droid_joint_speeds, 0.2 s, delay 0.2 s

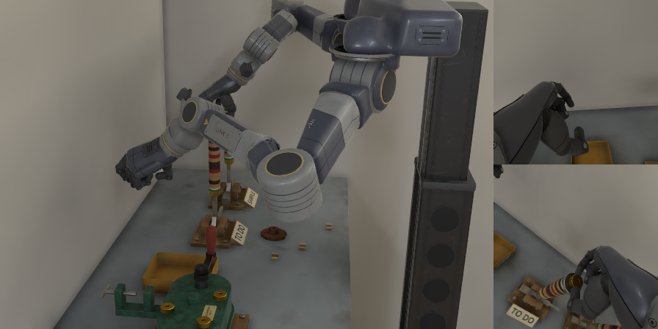R joints 46 97 -94 125 57 -76 83, 425 -119 291, 0 0 -100, 100 6 0, 9, tips 14 29 107, 18 63 108, 6 43 68, -9 40 60, -21 40 55. L joints 62 68 -92 111 42 -56 82, 523 154 253, 14 -48 -86, -96 -28 0, 24, tips 16 -19 106, 17 -74 108, 7 -43 74, -10 -40 66, -21 -39 59. Torso joints 658. Base. Camera 131 1460 782, 12 -93 -34, -99 -14 1

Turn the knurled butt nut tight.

[-0.37, -0.01, -0.03, -0.15, 0.11, -0.56, 0.78, 1.00, 0.000, 0.000, 0.000, 0.000, 0.000, 0.000, 0.000, 0.000, -0.005, 0.000, 0.005, -0.004, -0.002, 0.005, -0.007, 0.01, -0.02, -0.02, 0.00, -0.02, 0.01, 0.00, 0.75, 0.000, 0.000, 0.000, 0.000, 0.000, 0.000, 0.000, 0.000, 0.000, 0.000, 0.000, 0.000, 0.000, 0.000, 0.000, 0.008, 0.000, 0.000, 0.00]
